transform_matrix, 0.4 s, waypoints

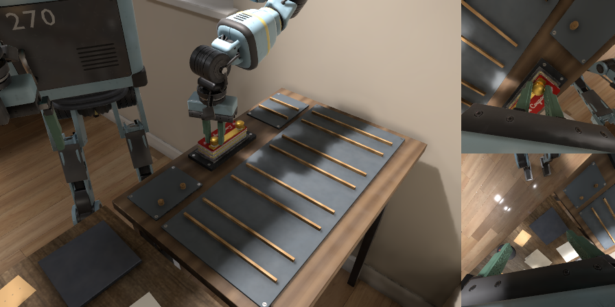R 425 -80 255, 0 0 -100, 0 100 0, 110. L 270 298 65, 0 0 -100, -57 -82 0, 24. Base. Camera 976 110 627, -73 24 -64, 32 95 -2
right matrix: -1.000 0.000 0.001 0.425 0.000 1.000 0.000 -0.080 -0.001 0.000 -1.000 0.255; gripper: 0.110
left matrix: 0.824 -0.566 0.001 0.270 -0.566 -0.824 0.001 0.298 0.001 -0.001 -1.000 0.065; gripper: 0.024
base: 0.000 0.000 0.000

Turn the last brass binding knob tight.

right matrix: -1.000 0.000 0.000 0.425 0.000 1.000 0.000 -0.080 0.000 0.000 -1.000 0.254
left matrix: 0.741 -0.671 0.002 0.270 -0.671 -0.741 0.000 0.298 0.001 -0.002 -1.000 0.065; gripper: 0.039
